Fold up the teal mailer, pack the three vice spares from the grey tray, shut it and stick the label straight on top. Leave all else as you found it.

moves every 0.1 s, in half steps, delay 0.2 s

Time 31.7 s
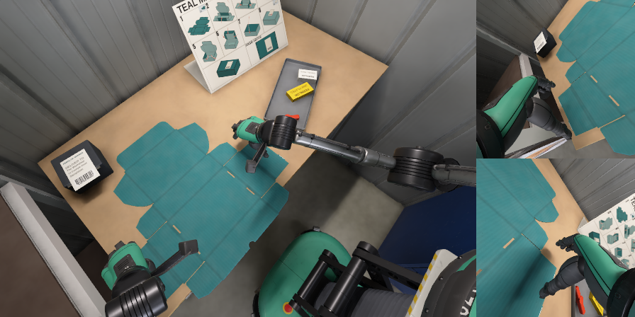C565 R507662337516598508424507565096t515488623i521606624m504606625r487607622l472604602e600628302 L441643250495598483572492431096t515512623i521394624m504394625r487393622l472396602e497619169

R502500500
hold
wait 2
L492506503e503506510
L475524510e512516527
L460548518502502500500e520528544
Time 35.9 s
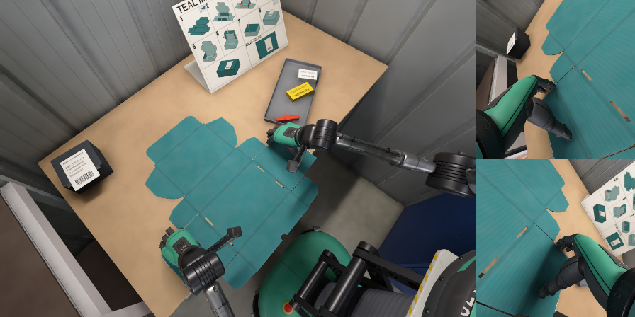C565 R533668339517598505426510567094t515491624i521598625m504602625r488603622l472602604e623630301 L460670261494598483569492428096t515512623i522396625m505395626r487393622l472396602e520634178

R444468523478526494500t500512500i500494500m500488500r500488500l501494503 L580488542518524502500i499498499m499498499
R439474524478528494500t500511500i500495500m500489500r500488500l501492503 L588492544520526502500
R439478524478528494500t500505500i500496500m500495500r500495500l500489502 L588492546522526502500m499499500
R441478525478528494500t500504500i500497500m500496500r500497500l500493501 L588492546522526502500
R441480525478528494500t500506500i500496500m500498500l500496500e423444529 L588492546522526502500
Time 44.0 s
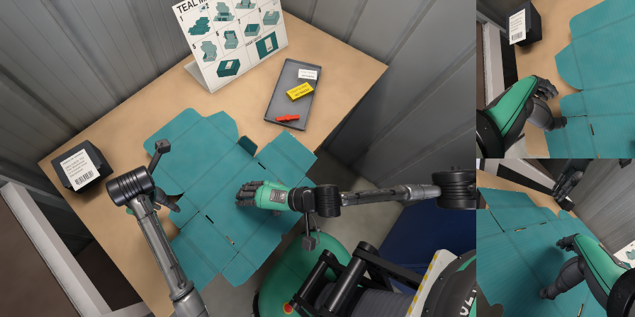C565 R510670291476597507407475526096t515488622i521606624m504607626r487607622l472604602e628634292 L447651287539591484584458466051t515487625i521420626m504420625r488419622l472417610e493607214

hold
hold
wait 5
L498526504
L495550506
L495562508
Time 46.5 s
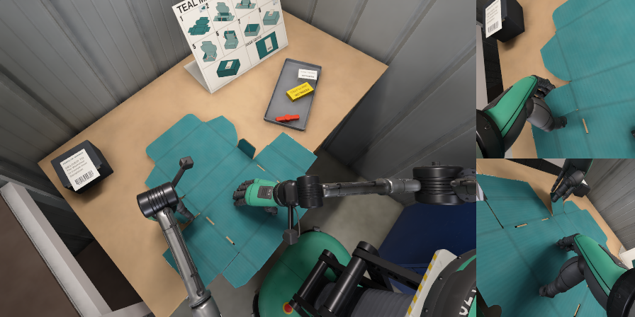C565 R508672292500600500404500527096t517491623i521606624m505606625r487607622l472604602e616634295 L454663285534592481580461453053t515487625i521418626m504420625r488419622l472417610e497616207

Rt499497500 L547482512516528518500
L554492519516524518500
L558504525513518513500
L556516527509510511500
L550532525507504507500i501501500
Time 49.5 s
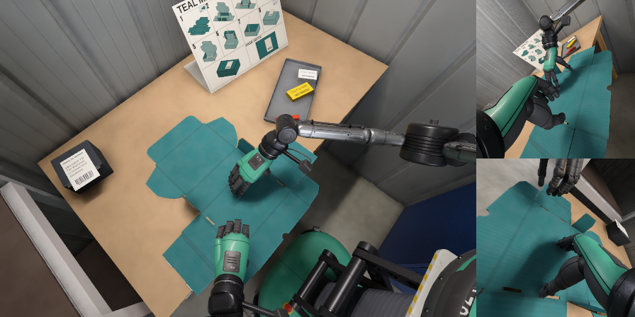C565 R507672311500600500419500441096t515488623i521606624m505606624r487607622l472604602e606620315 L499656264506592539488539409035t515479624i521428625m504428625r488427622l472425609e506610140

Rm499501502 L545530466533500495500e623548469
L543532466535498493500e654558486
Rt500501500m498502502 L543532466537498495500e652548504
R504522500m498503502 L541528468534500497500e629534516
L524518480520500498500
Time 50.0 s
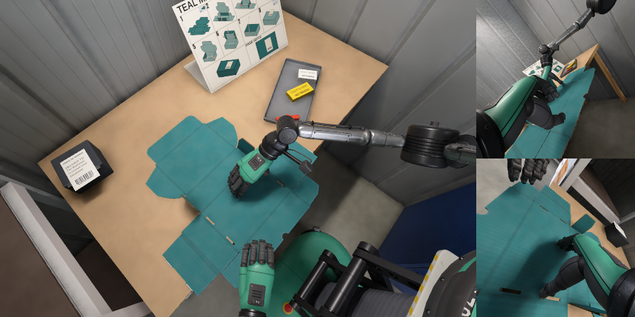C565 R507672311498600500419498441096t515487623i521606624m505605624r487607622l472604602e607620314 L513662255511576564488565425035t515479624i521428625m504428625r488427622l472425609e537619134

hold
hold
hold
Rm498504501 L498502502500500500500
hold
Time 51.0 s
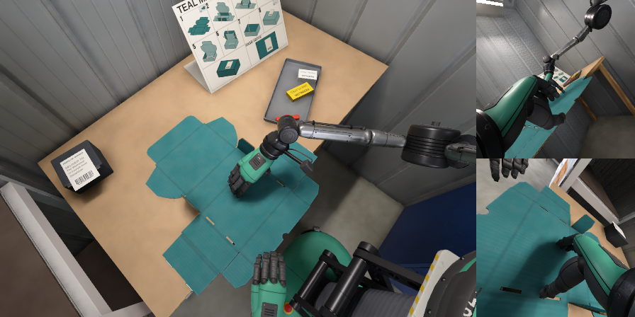C565 R507672311497600499419497441096t515488622i521606624m504606625r487607622l472604602e607620315 L518665251511567573489574434035t515479624i521428625m504428625r488427622l472425609e547621135

Rm498504501
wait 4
Le512504505
Rm497504501 L496500502e533514517
Le550520529
Le557520537
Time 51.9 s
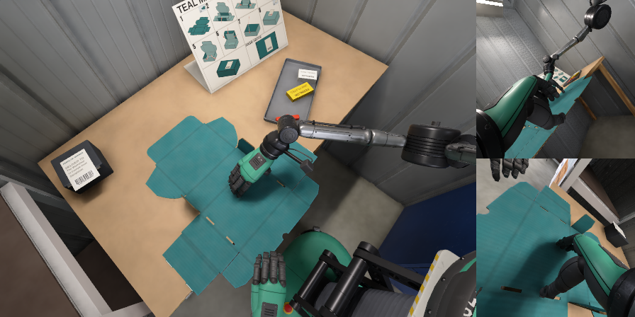C565 R507672311497600499419498441096t515489622i521606624m504606626r487607622l472604602e607620315 L518665251512567573489574434035t515479624i521428625m504428625r488427622l472425609e550622137

Rt501504501 Le556518543
Le554518547
Le546516544
Rm497505500
hold
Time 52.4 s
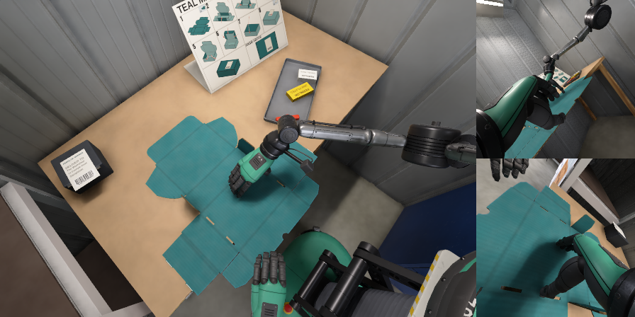C565 R507672311497600499419497441096t515489622i521606624m504606626r487607622l472604602e607620315 L518665251511567574489574434035t515479624i521428625m504428625r488427622l472425609e562626145

hold
hold
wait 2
Rm497505499
hold
L496504502
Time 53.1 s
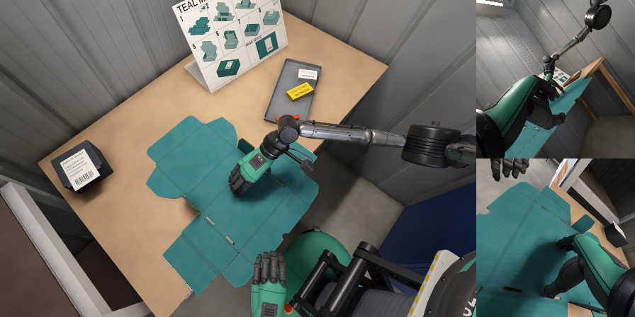C565 R507672311498600499419498441096t515490622i521606624m504606625r487607622l472604602e607620315 L518665251512567573489574434035t515479624i521428625m504428625r488427622l472425609e565627148

R500528498m498503500 L497520506e490504501
R500534498t501504501m498501501 L497536510e480506500
R502536498 L497546510e479508506
L493544515e477510510
Rm499501502 L476528538e466520523
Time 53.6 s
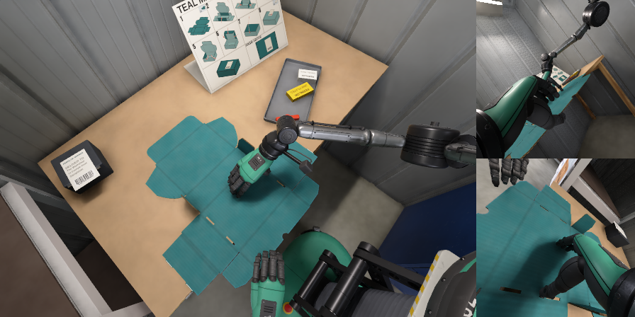C565 R507672311498600500419498441096t516488622i521606624m503608624r487607622l472604602e606620314 L518672252512567574489574434035t515479624i521428625m504428625r488427622l472425609e562628149

L462506559e457526532
L473480548494500499500
Rm499500502 L492464523486498501500
L497454516478494502500
L494450522472494503500t498496500
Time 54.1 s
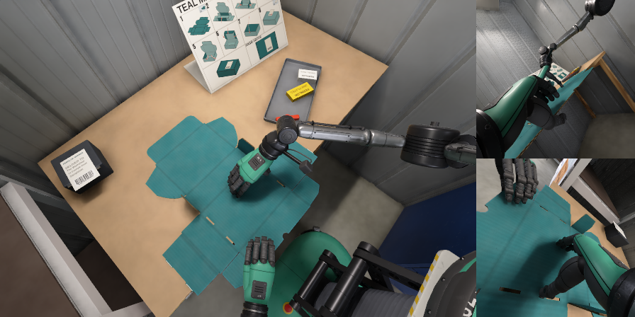C565 R507672311498600500419498441096t516488622i521606624m504608624r487607622l472604602e606620315 L513671261511570570489571431039t517482625i521428625m504428625r488427622l472425609e554631152

Rt500505501m499500502 L487450529470492503500
L481452536470490503500t498493499
L476458542470488501500t499491499e452512524
Rm499499502 L470466543468488501500t499490499
Rm499499502 L464478545468490501500t499491499
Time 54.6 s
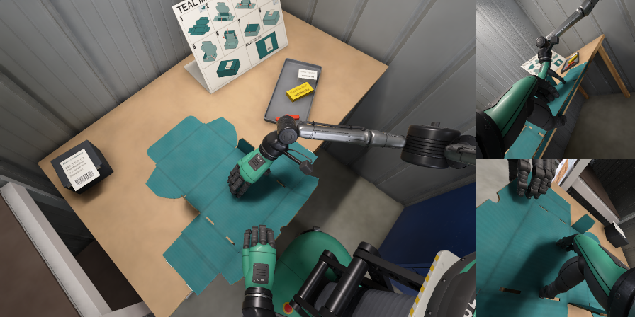C565 R507672311497600500419498441096t516488622i521606624m504608625r487607622l472604602e606620314 L510661267504587550494550414040t515483625i521428625m504428625r488427622l472425609e542631149

Rm499499503 L460486546470492501500t499490499
L457496548474496502500t499489499
Rm499498503 L458504546478498502500t499488498
Rt499505501 L458512544482502500500
L464516537488502499500t498488498
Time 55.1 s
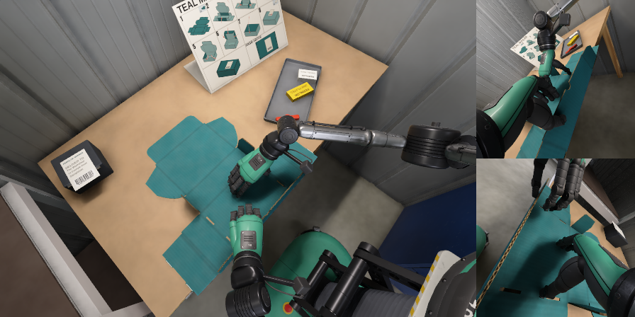C565 R507672311497600500419497441096t516488622i521606624m504607626r487607622l472604602e607620314 L501658277500596527499527404039t516482625i521428625m504428625r488427622l472425609e532636167

L494502503500496500500t497489498
L523488466512492501500
Rm499498501 L534488439520488500500e574492415
Rm499497501 L529498428524488500500t498501500i500498500m500498500r500498500l500498500
L506512416516490501500t498509501i500494500m500494500r500494500l500494500
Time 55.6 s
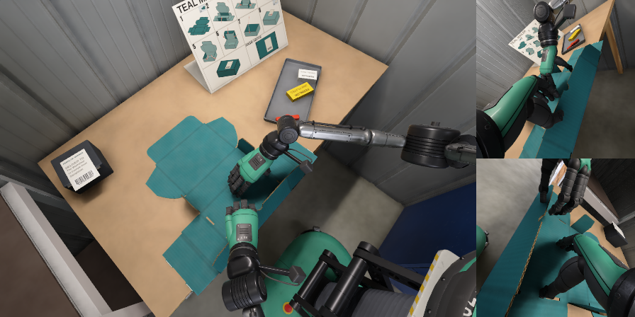C565 R507672311497600499419497441096t516488622i521606624m504607626r487607622l472604602e607620314 L503657274499595530503530405027t515470623i521428625m504428625r488427622l472425609e536636163

L478524410508494501500t498512501
R504536500 L451542423t501511501
L433554444500500498500t502507501e467472461
Rm500496502 L430542475e463492492
L436520502e460504514
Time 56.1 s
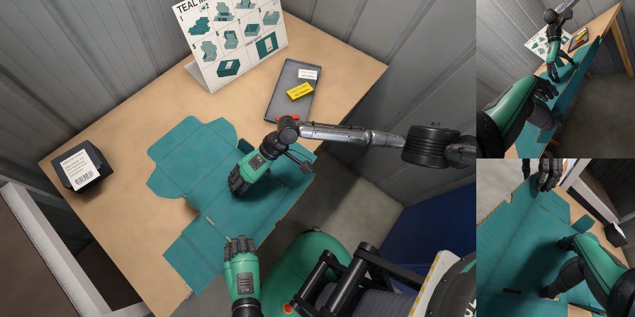C565 R507672311497600500419498441096t515488622i521606624m504607625r487607622l472604602e606620314 L496664254497592538507538408046t514483624i521422625m504422625r488421622l472420609e539626142

L448500523498498500500e465512529
L456488538498496500500e472518540
Rt498506501m499496503 L467484549498492500500
L477484554496488500500
L488488559490486497500
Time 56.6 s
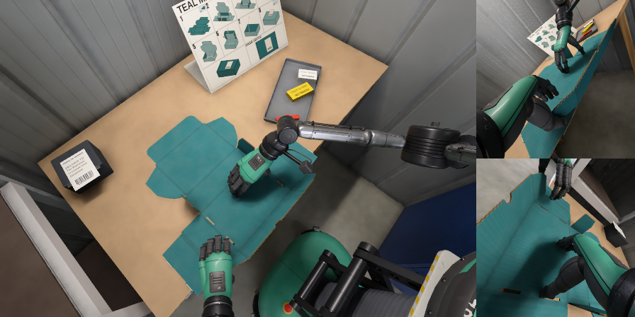C565 R506672311497600500419498441096t516488622i521606624m504607625r487607622l472604602e606620314 L484664260496593537510537408049t516486625i521422625m504422625r488421622l472419609e531629150

L498492562484484497500
Rm499495502 L510496561482482496500t499498499
L519500558482480496500t499497499
Rt498506501 L529504551482478496500
L540510540484476495500t500497500e535514553
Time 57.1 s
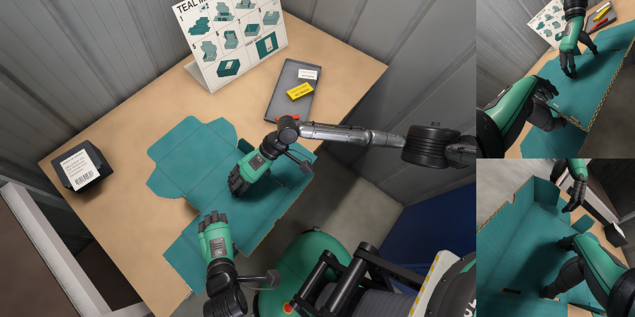C565 R506672311497600500419498441096t516488622i521606624m504607625r487607622l472604602e607620314 L485662274494597524525525407049t514486624i521422625m504422625r488421622l472419609e532636168

Rm499495503 L548514527484478495500t501497500e525508530
Rm499494503 L549520513484480495500e515504511
Rt497506501 L548524498488486495500e509500493
L541518492492494495500t502502501i500497500m500497500r500497500l500497500e498498478
L501480492500506500500t502510501i500492500m500492500r500492500l500492500e470494481
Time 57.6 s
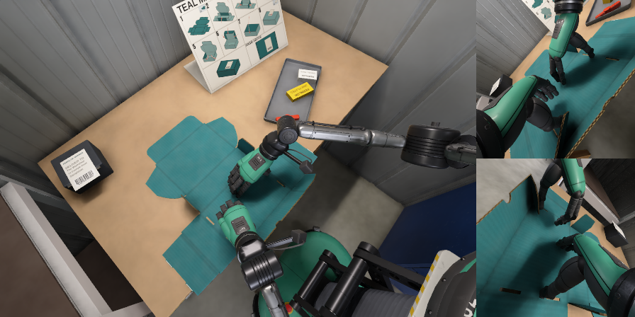C565 R507672311497600500419497441096t516488622i521606624m504607625r487607622l472604602e606620314 L498666279495599510543511411045t514483624i521422625m504422625r488421622l472419609e538638175

R504528500t498513504i500493502m500494502r500497500l500480508 L458438496506516503500t502519500i500487500m500487500r500487500l501491500
R504490500t499517503i500488501m500490500r500491500l500478508 L441418484506520501500t501525499i500484500m500484500r500485500l501489498
R504446500t500519502i500486501m501487500r500489500 L448420473504524500500t500520498i500485500m500483500r500485500l500488495
R504404500502502496500i500490500m501489500r500489500l500493501 L461442484500528500500t500513498i500489500m500485500r500486500l500490496
R514394499500506502500t501508499i500489500m500490500r500489500 L474468504496534500500t500505499i500494499
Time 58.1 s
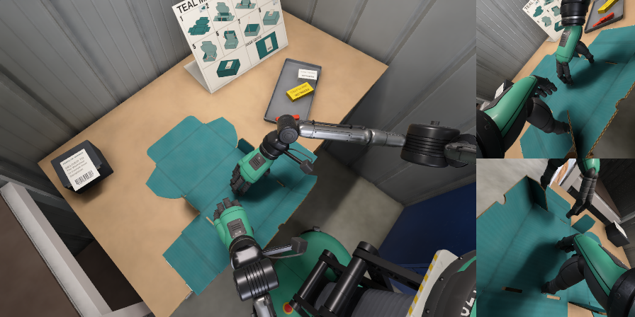C565 R507668311500600500419500441077t514503625i521593626m504598625r488598622l472583609e607619316 L491652275496599513531514406090t516508624i521402626m504403626r488403622l473405607e525635170

R538426498497516508500t500509500i500489500m500488500r500489500 L482490520494536499500t500501500i500496499l499494497
R563462496495528514500t500505500i500491500m500488500r500489500 L487502529494538499500r500498500
R575484495492532517500t500504500m500495500r500495500 L495506530492538499500
R577488493492534519500t500502500m500495500r500495500e627488494 L504506526494536499500
R575490493492534519500t501510499i500494499m500497499 L510504523496536502500
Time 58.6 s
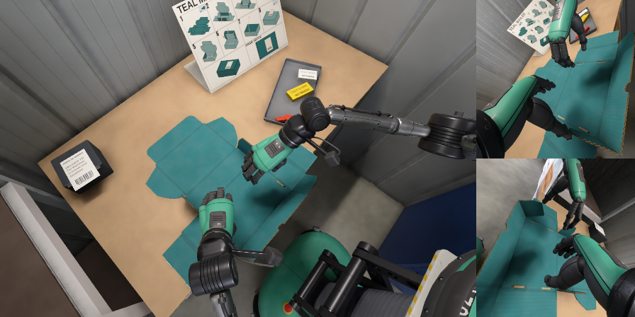C565 R518651310491600499410491456052t515514624i521579626m504582626r488582622l472581610e625617319 L487648280500600508498508400096t515512623i521395625m504394625r487393622l472396602e511630178

R575492491492534519500t500501500i500499500m500498500r500498500 L512504519496538502500
R575494491492534519500i500501500m500499500r500499500 L514506519496538502500
R575494493492532517500 L514510519496536500500
R573500495494532518500 L514520519494536499500
R569510494494530518500e591452454 L512532517494534501500
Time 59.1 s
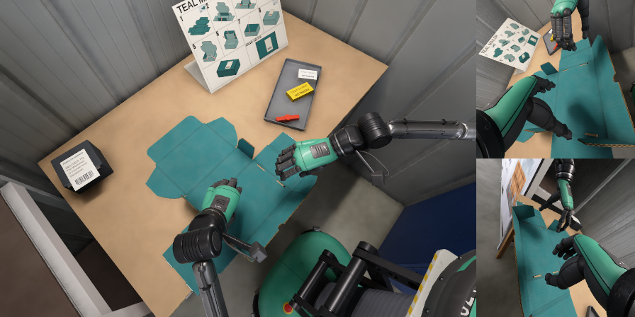C565 R537648307472596498405472486047t515516624i521578626m504579625r488579622l472581610e657607313 L490650285501600504465504407096t515512623i521395625m504393625r487393622l472396602e504626187

R553542497495522512500e558476457 L511560513496526502500
R532578503497510506500e523506464 L509588509498518502500
R514570505500504502500e504516478 L504586504498510502500
R506532503 L502566502500504502500
L500548500
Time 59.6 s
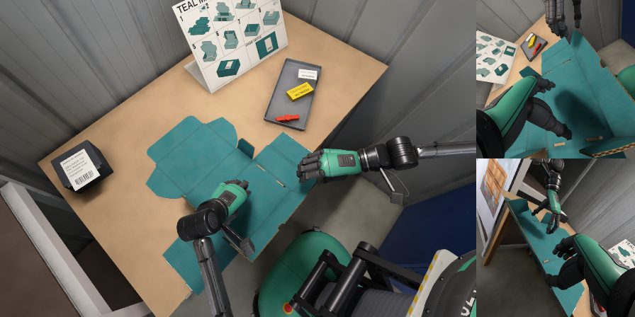C565 R548659307462593500407462502048t515515624i521578626m504579625r488579622l472581610e670603304 L492666288500600499445499416096t515512623i521395625m504393625r487393622l472396602e505626193

L500538498
R500500500 L500530498498500500500
L500528498
L500526498m499500502
hold
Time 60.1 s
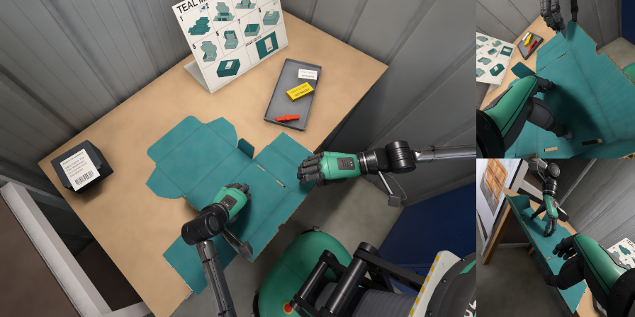C565 R549660306462593501407462502048t515515624i521578626m504579625r488579622l472581610e670603304 L492672289500600503445502417096t515513623i521395625m505394624r487393622l472396602e506627193

Lm498499502
Lm498498502
R496500504 Lt500498501
R495502506
R495502506 Lm498497503
Lt500498501
Lm497496502
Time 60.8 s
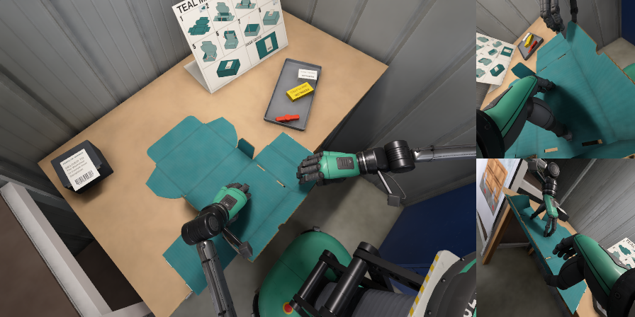C565 R548660307463593501407463502048t515515624i521578626m504579625r488579622l472581610e670603304 L493672289500600503444503417096t515513623i521395625m505395625r487393622l472396602e506627192

Lt500498501
R493516507
R483552514
R472564521 Lt500498501
R465530531 Lm497496500
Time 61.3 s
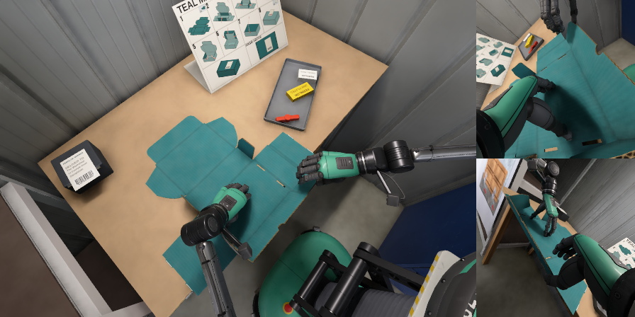C565 R548662307463593501407463502048t515515624i521578626m504579625r488579622l472581610e668606304 L493672289501600504444504417096t515512623i521395625m504395626r487393622l472396602e506627192

R462490537500502500500 Lm497495500
R461474534500504500500
R457472526500506498500
R452472516498510496500
R447474507499514492500
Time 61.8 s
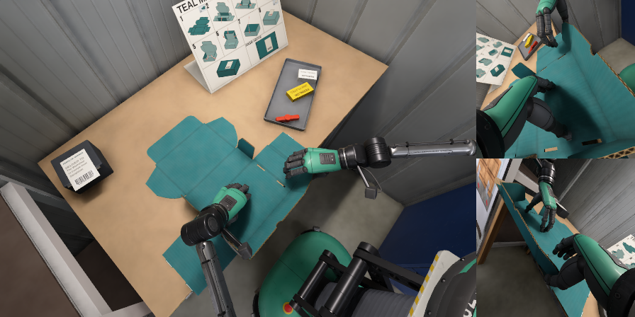C565 R539665315463593502407463504049t516514625i521578626m504579625r488579622l472581610e659611308 L493672289501600503444503417096t515513623i521395625m504394625r487393622l472396602e506627192

R444480497499516488500 Lm497495500
R443486487498518484500t499503500 Lt501497501
R446494475498520482500
R453500467498520484500
R459508462496520484500t501503499 Lm497494501
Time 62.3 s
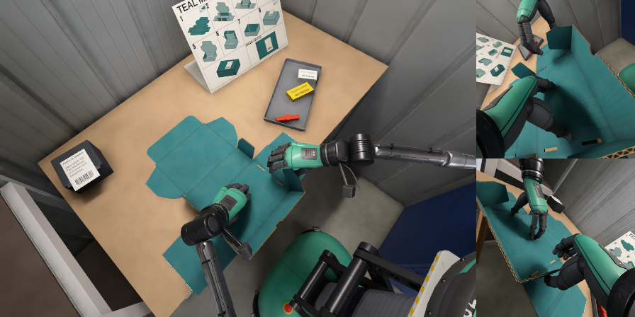C565 R526660314473596505405473518050t514514625i521578626m504579625r488579622l472581610e643627299 L493672289500600503444503417096t515513623i521395625m504394625r487393622l472396602e506627192

R470516457496522484500t501503499
R482524456495520486500 L500528500
R494530457495516487500t502502500
R504534458497510490500
R511516473498502496500t502500501
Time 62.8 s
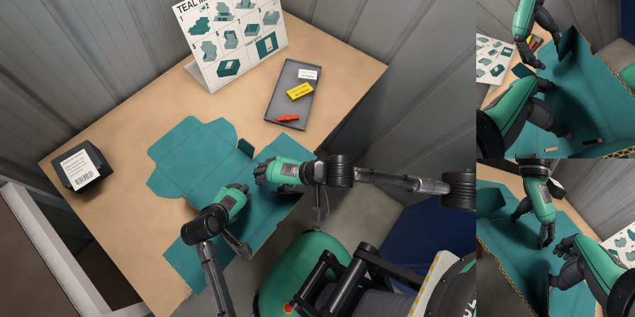C565 R519663302488599505408487536046t514517624i521578626m504579625r488579622l472581610e629635287 L492672289501600503444503417096t515512623i521395625m504394625r487393622l472396602e506627192

R511470507500492502500t502499501
R515428534501484506500t501497501
R528416541501480506500
R534428541500478502500 L502516500
R520448546498472498500t499499500 L506484505m496493500
